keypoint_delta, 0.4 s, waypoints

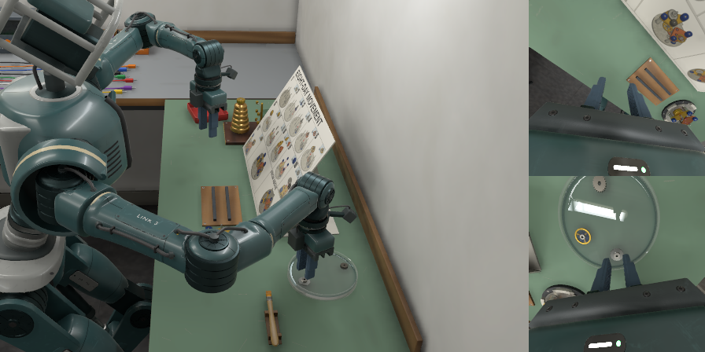R 136 891 1000, 0 100 1, 51 1 -86, 22. L -108 788 1419, 0 100 0, 57 0 -82, 40. Base. Camera 935, 3 55 84, 100 -5 0

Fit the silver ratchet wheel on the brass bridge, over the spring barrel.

R499524500 L500500500 B500500500
